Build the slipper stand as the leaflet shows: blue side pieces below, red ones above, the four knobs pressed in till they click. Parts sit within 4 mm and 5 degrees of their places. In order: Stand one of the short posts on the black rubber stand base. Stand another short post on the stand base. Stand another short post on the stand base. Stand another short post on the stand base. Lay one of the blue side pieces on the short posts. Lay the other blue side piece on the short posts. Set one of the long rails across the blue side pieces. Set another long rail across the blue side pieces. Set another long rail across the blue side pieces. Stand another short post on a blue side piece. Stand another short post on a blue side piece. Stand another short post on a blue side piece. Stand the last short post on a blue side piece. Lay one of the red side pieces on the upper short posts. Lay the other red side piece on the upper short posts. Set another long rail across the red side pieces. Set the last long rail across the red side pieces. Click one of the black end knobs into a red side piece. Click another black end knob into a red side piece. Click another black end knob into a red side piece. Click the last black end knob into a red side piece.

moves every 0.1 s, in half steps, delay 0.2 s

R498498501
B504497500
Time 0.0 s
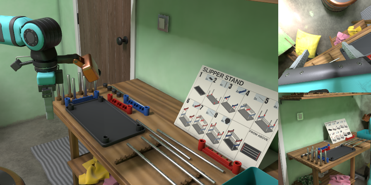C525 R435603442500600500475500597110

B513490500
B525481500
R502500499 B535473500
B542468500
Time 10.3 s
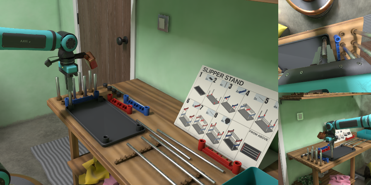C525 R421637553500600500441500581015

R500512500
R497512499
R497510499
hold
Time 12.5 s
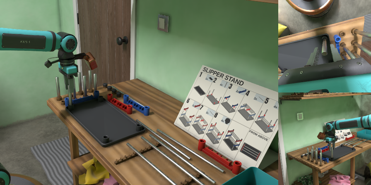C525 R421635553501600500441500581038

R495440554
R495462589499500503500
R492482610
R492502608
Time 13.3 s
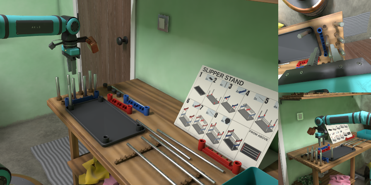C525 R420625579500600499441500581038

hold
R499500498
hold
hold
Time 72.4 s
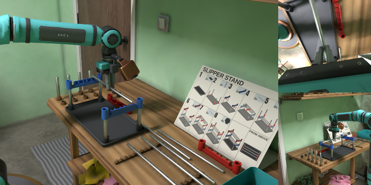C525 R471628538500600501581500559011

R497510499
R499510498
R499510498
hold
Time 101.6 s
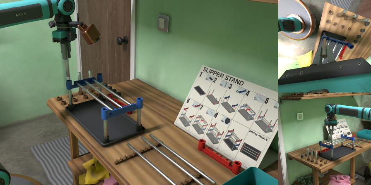C525 R421599553499600500541500591015

hold
hold
R500502500
R500506500
R500510500
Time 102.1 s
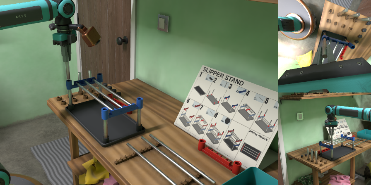C525 R421601553500600500540500591015

R497510499
R497510499
R497510499
R499512498
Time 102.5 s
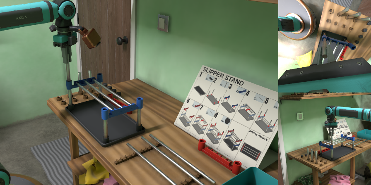C525 R421603553500600500540500591015

R499512498
R497512499
R497512499
R497512499
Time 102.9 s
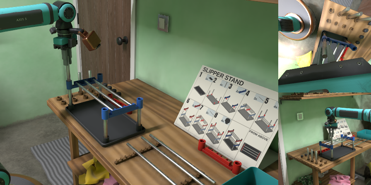C525 R421606553500600500540500591015

R497508499
R497504499
hold
hold
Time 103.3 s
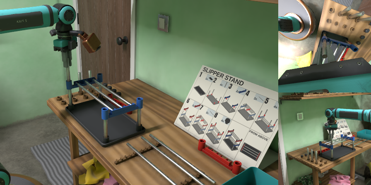C525 R421607553500600500540500591015

R500500500501500502523
hold
R499500498500500500500
hold
R497492499
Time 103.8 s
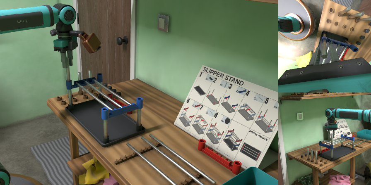C525 R421608553499600500541500591038

R498480501
R498458501
R497432499
R501422506500498500500
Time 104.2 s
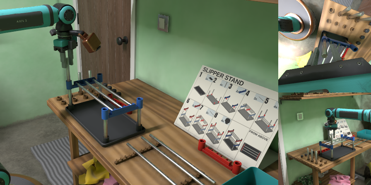C525 R421606553500600500540500591038

R507432525500492500500
R513456551500484500500
R520484583500476500500
R525506605500470500500
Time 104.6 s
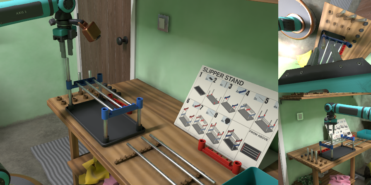C525 R422593556500600500538500593038

R526526617501468502500
R526536617501470502500
R527544615502472499500
R525552611502472499500
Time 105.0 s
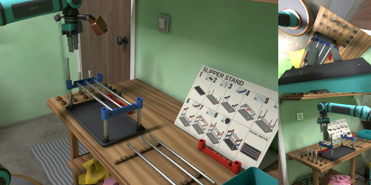C525 R427595575499600500520500598038

R526560606502472499500
R523568601503474501500
R522578593503476501500
R518586577502480499500
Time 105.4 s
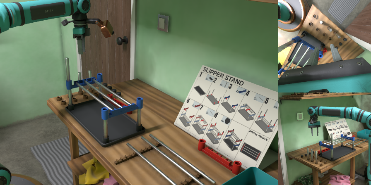C525 R432605596500600499502501600038

R515588555502486499500
R507578532502492499500
R504556514
R499534503
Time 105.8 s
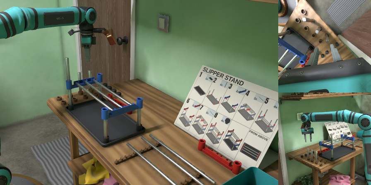C525 R435621609499600500490500600038

R499514498
hold
hold
hold
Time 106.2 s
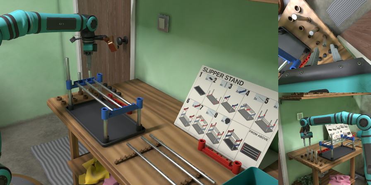C525 R435627611499600500489500599038

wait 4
R498506496
R499520498
R499540498
R497556499
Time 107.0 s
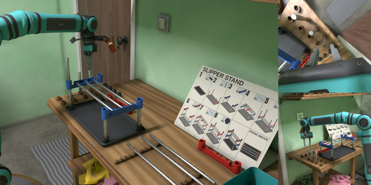C525 R436629611499600500489500599038

R497560497
R497550497
R498536496
R499522498
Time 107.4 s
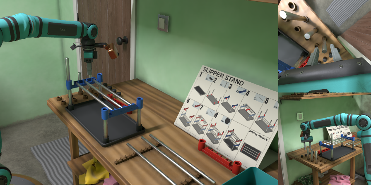C525 R435640611499600500489500599038

R499510498
hold
hold
R499498498500500500462
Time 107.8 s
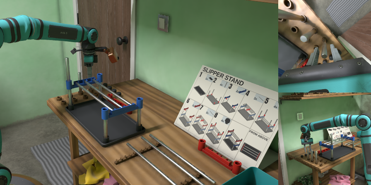C525 R435643611499600500489500599038

R499498498
hold
hold
hold
hold
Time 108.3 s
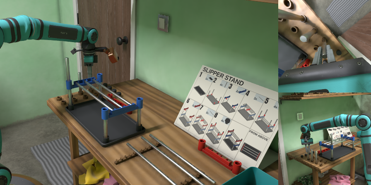C525 R435643611499600500489500599015

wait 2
R499484498
R498468496
R498438496
R501414493
R506394484
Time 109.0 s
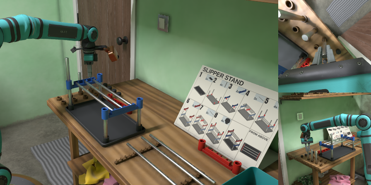C525 R435638611499600500489500599015

R514388472
R521390458
R528396444
R535404433
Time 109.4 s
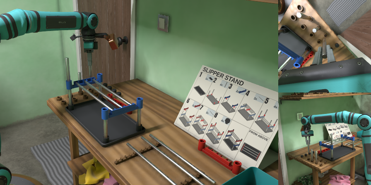C525 R438619607499600500489500599015

R540412426499500498500
R544420418
R545430416
R543448417
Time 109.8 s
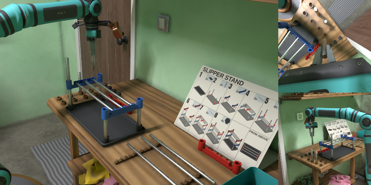C525 R445602594500600500489500599015

R540468424
R531496439
R521518458
R511528476
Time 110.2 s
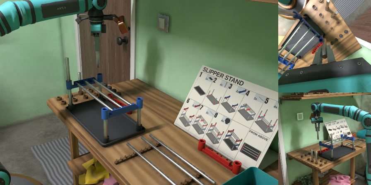C525 R453596580500600500489500599015

R504524490
R498512496
hold
hold
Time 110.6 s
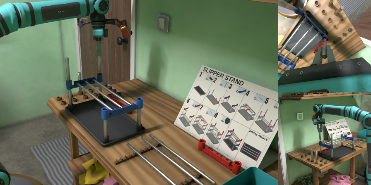C525 R454601577500600500489500599015

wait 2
R497502497
R497506497
R497510497
R497510497
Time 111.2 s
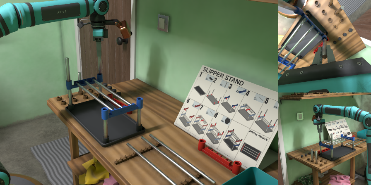C525 R454601577500600500489500599015

R497510497
R498510496
R498512496
R499512498
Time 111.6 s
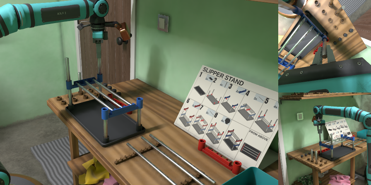C525 R454604577500600500489500599015

R499510498
R499510498
R498510496
R497506497
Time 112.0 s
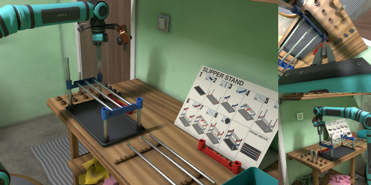C525 R454606577500600500489500599015

hold
hold
hold
R499500498500500500523
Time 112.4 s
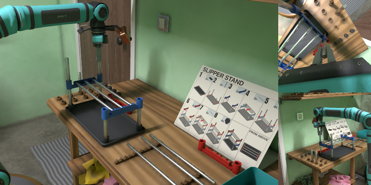C525 R454607577500600500489500599015

hold
hold
hold
R498490496
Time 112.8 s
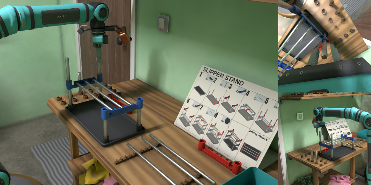C525 R454608577500600500489500599038

R499476498
R499456498
R497434499
R487428501
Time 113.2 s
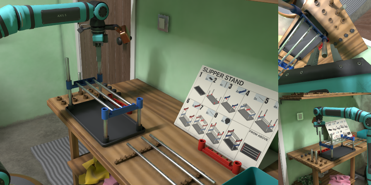C525 R454604577500600500489500599038

R464446507
R439478520501500502500
R420516541
R414544558
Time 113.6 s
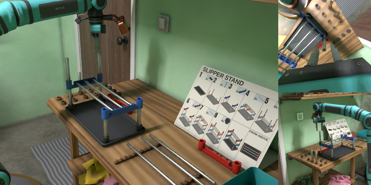C525 R449595579500600500489500599038

R416566568
R423578570
R431588567
R438592559
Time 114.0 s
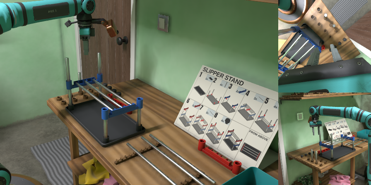C525 R434606591500600500489500599038

R450590545
R463580531
R480560515
R490536507
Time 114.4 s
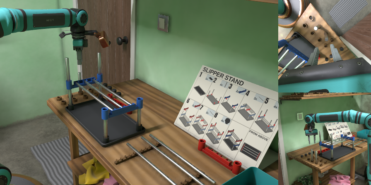C525 R424622600499600500489500599038

R496516500
hold
hold
hold
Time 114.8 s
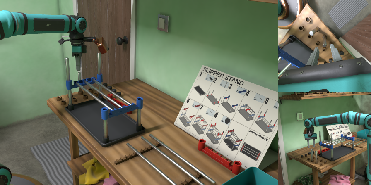C525 R423627601499600500489500599038

R499508498
R499520498
R499542498
R499556498499500498500
R501558497
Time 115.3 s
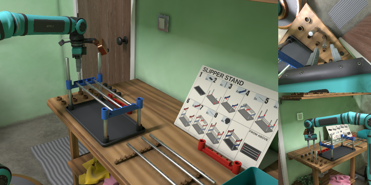C525 R423631601499600500489500599038

R499550498
R499536498
R499522498
R499510498
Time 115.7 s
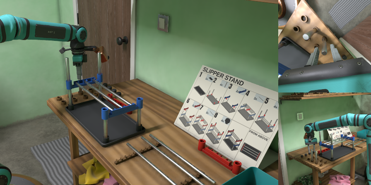C525 R423641602500600500489500599038

hold
hold
R499498498502500499462
hold
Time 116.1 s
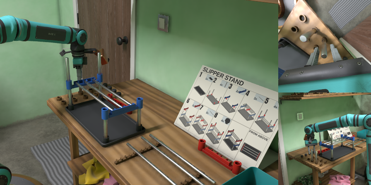C525 R423643602500600500489500599038

hold
hold
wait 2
R497482497
R498462496
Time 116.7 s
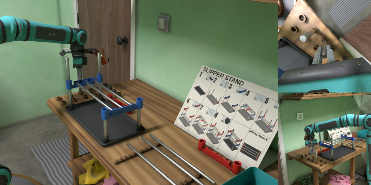C525 R423643602500600500489500599015

R499428494
R503402488
R509386475
R516382456
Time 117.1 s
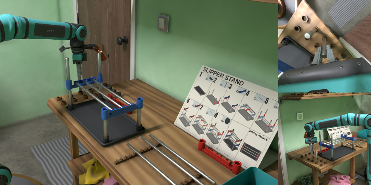C525 R423632601500600501489499599015

R523390436
R531400419498500501500
R536414406
R541428398
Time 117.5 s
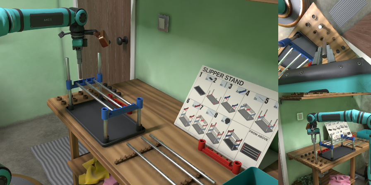C525 R428612591500600501489499599015

R543440391
R545450385
R546458383
R547464380
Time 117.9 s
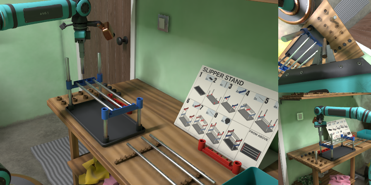C525 R435601572500600501489499599015

R549472379
R548478377
R550484377
R550486377
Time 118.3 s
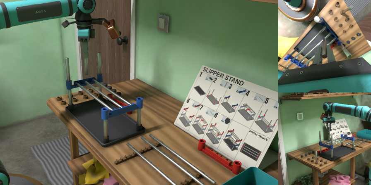C525 R444595550499600501489499599015

R550490377
R550492377
R549496375
R549498375
